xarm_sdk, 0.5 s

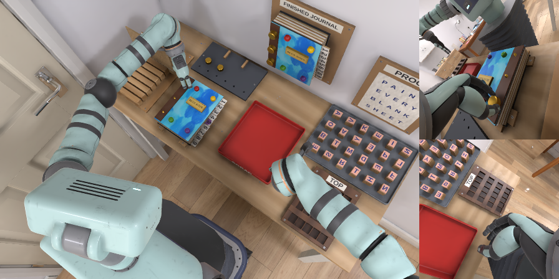R 392 -156 168, 28 65 -71, -28 -65 -70, 19, tips 12 24 104, 20 55 105, 5 56 105. L 549 277 64, 0 0 -100, 52 85 0, 16, tips 14 -25 104, 20 -54 105, 5 -54 104. Base. Camera 163 -223 1029, 24 29 -92, 54 -83 -12
right.set_servo_cartesian([391.5, -156.3, 167.8, -135.2, -0.1, -23.4])
right.set_gripper_position(204)
right.move_thumb(12.5, 23.6, 104.2)
right.move_index(20.0, 55.5, 105.2)
right.move_middle(5.4, 55.6, 105.2)
left.set_servo_cartesian([549.0, 277.3, 64.2, 179.9, -0.2, 148.4])
left.set_gripper_position(166)
left.move_thumb(13.6, -25.4, 104.0)
left.move_index(19.6, -53.8, 104.8)
left.move_middle(4.6, -53.8, 104.4)
base.move(0.0, 0.0, 0.0)

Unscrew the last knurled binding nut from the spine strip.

right.set_servo_cartesian([391.2, -156.7, 167.8, -135.2, -0.1, -23.4])
right.set_gripper_position(209)
right.move_thumb(12.3, 23.4, 104.3)
right.move_index(20.2, 56.0, 105.5)
right.move_middle(5.4, 55.8, 105.3)
left.set_servo_cartesian([548.0, 276.5, 64.3, 179.8, -0.5, 196.2])
left.set_gripper_position(8)
left.move_thumb(15.0, -46.3, 96.2)
left.move_index(18.7, -43.7, 102.3)
left.move_middle(5.3, -43.8, 101.0)
